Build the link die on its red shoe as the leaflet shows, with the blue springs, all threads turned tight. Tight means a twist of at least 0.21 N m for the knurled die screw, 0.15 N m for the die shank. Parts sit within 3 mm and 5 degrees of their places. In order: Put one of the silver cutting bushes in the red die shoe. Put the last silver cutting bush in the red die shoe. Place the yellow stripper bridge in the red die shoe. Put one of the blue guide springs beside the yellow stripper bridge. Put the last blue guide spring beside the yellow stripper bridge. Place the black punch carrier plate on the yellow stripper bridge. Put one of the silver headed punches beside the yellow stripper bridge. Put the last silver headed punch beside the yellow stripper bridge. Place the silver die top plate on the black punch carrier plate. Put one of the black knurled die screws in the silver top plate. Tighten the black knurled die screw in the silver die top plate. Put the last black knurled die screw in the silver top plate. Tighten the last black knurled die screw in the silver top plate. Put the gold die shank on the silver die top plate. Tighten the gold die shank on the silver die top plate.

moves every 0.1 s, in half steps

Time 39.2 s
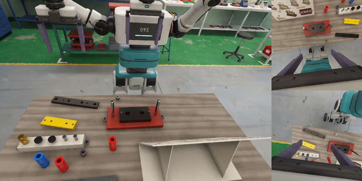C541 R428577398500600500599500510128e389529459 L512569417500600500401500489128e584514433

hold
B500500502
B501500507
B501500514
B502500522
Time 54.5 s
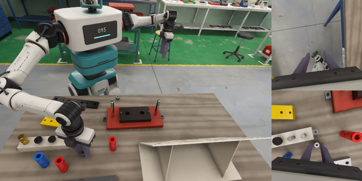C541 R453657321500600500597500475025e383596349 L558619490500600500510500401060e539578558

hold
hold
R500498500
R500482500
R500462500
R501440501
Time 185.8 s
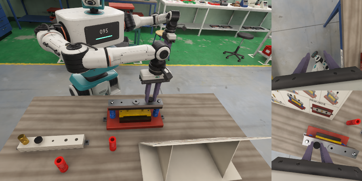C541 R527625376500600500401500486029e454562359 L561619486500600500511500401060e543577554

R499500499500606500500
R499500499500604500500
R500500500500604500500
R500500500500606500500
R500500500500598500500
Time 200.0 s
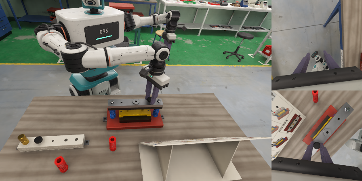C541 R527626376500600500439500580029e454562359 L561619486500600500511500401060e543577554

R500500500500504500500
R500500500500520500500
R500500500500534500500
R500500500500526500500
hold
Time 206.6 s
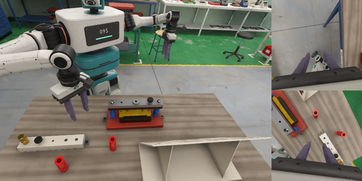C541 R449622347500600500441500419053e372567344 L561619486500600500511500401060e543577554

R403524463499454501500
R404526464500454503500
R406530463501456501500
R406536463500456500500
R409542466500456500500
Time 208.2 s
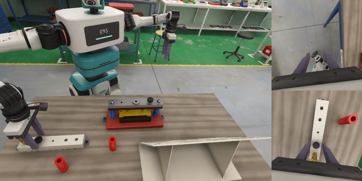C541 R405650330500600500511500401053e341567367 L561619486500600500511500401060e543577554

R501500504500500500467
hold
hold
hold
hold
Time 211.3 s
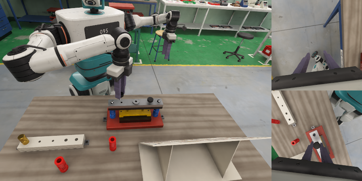C541 R490615372499600500541500591029e422560342 L561619486500600500511500401060e543577554

R514522506500488497500
R504512502499496499500
R500504500
hold
hold
R497500500
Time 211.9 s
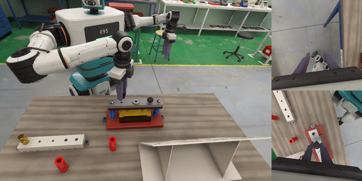C541 R491618372500600500538500592029e424562342 L561619486500600500511500401060e543577554

hold
R500500500
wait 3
R500502500
R499506501
R499508501
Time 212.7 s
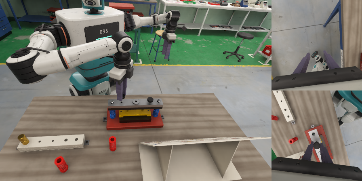C541 R491618372500600500538500592029e423562342 L561619486500600500511500401060e543577554

R500510500
R500512500
R500512500
R500512500
R500510500
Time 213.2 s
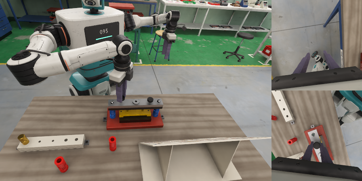C541 R491621373500600500538500592029e423564342 L561619486500600500511500401060e543577554

R500510500
R500512500
R500512500
R501508499
R501506499
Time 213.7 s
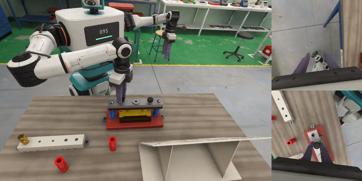C541 R491624372500600500538500592029e423565341 L561618486500600500511500401060e543577554

R500500500
hold
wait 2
R501500499
hold
R501500499500508500504
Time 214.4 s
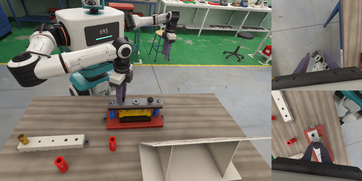C541 R491624372500600500538500592029e423565341 L561619486500600500511500401060e543577554

R503500500500544500500
R503502500500584500500
R503502500500602500500
R503502500500606500500
R503502500500606500500
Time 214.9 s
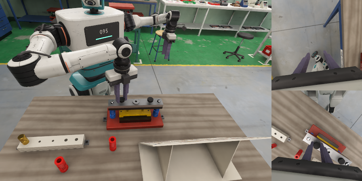C541 R491624373500600500590500544029e423565342 L561619486500600500511500401060e543577554

R501502499500606500500
R501502499500606500500e497490500
R501502499500604500500
R501502499500604500500
R501502499500604500500
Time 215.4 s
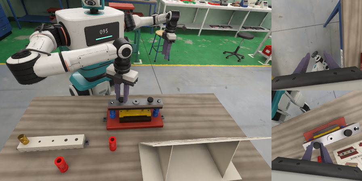C541 R491624373500600500586500449029e423563342 L561619486500600500511500401060e543577554

R501502499500606500500
R501502499500606500500
R500502497500604500500
R500502497500604500500
R500502497500604500500e499486501
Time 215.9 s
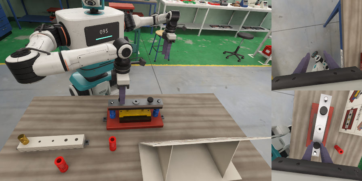C541 R491624372500600500505500400029e423562342 L561619486500600500511500401060e543577554

R499502499500604500500
R499502499500606500500
R499502499501606501500
R500502500501604501500
R500502500500604500500
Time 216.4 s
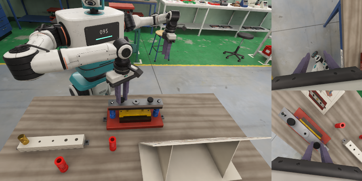C541 R491624372500600500419500441029e423559342 L561619486500600500511500401060e543577554

R500502500500604500500
R500502500500604500500
R500502500500606500500
R500502500500606500500e499488501
R500502500500604500500
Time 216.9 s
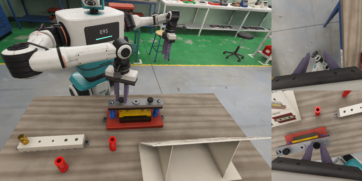C541 R491624372500600500407500536029e422557342 L561619486500600500511500401060e543577554

R501502501501596501500
R501502501500562500500
R501502501500522500500
hold
hold
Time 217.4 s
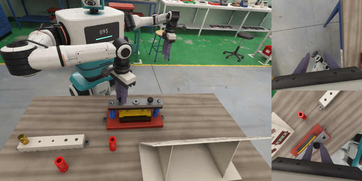C541 R491624372500600500433500574029e422556342 L561619486500600500511500401060e543577554

R500500500500500500500
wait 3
R500502500500498500510
R503502500500488500508
R503502500500452500500
R503502500500414500500
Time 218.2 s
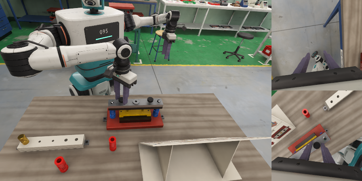C541 R491624372500600500422500563039e422557342 L561619486500600500511500401060e543577554

R501502499500396500500
R500500500500392500500
R500500500500392500500
R501500501500394500500
R503500500500394500500
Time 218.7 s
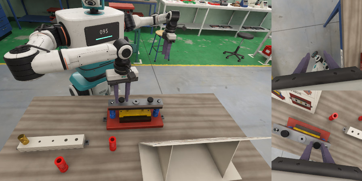C541 R491624372500600500405500468037e423560342 L561619486500600500511500401060e543577554

R500500500500394500500e500500500
R500500500501394499500
R501500501501392499500
R500500500500392500500
R499500501500394500500
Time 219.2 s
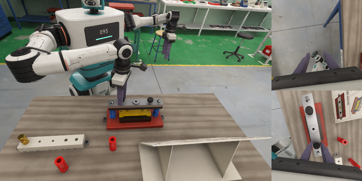C541 R491624372500600500486500401037e423561342 L561619486500600500511500401060e543577554

R499500501500394500500
R500500500500394500500
R500500500500394500500
R500500500501394499500
R499500501501394499500e496502498
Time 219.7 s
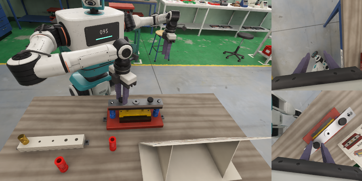C541 R491624372500600500576500435037e423564342 L561619486500600500511500401060e543577554

R499500501500394500500
R500500500500392500500
R500502500500392500500
R500500500500394500500
R500500500500394500500
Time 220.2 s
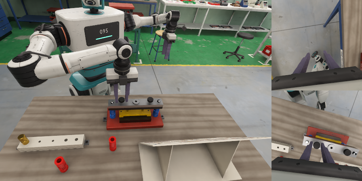C541 R491624373500600500595500530037e423565341 L561619486500600500511500401060e543577554

R501500499500394500500
R500500500500394500500
R500500500500394500500e500500500
R500500500500394500500
R500500500500394500500
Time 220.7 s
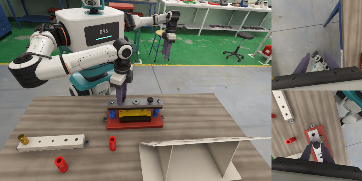C541 R491624372500600500526500597037e423566342 L561619486500600500511500401060e543577554

R500500500500400500486
R500500500500440500500
R500500500500490500500
R500500500500544500500
R500500500500586500500
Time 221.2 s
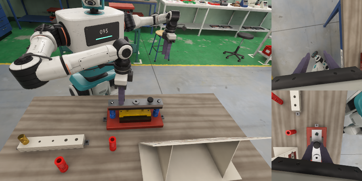C541 R491624372500600500504500600029e424567342 L561619486500600500511500401060e543577554

R500500500500604500500e497490500
R500500500500608500500
R500500500500608500493
R500500500500606500504
R500500500500606500500
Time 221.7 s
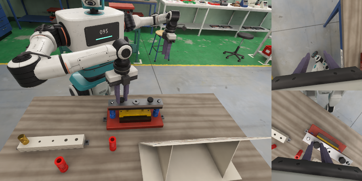C541 R491624372500600500591500542029e423565341 L561619486500600500511500401060e543577554

R500500500499608501500
R500500500499608501500
R501500501500606500500e501488501
R501500501500606500500
R501500501500608500500
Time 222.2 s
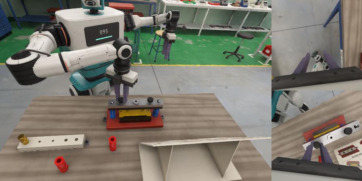C541 R491624372500600500584500445029e423563342 L561619486500600500511500401060e543577554

R501500501500608500500
R501500501500608500500
R501500501500606500500
R501500501500606500500
R503500500500608500500
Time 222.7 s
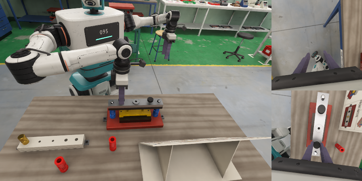C541 R491624372500600500498500400029e423562342 L561619486500600500511500401060e543577554

R503500500500608500500e497488500
R503500500500606500500
R501500499500606500500
R501500499500608500500
R501500499500608500500
